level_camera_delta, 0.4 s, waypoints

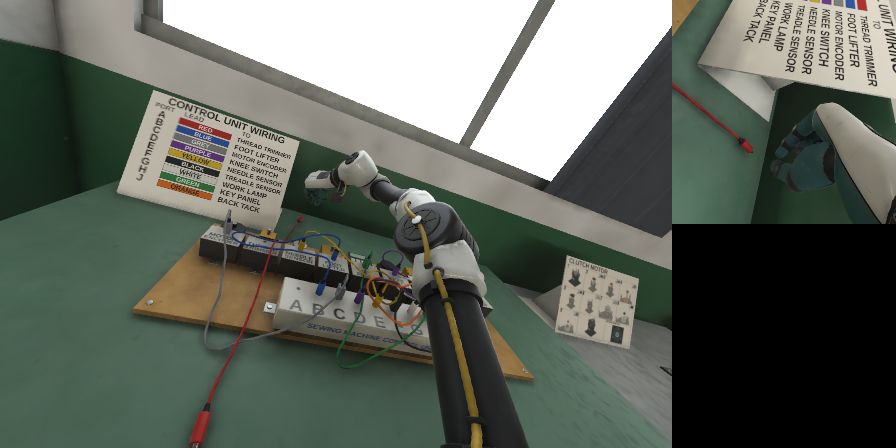R 16 266 705, 11 85 52, -97 -2 24, 0, tips 15 38 124, 16 56 125, 7 43 74, -10 41 66, -22 39 59. Base. Head -52 10. Camera 371, 14 41 90, 94 -33 0

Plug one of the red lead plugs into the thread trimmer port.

R474545535515507494501t500500500i500500500m500500500l500500500 B500500500
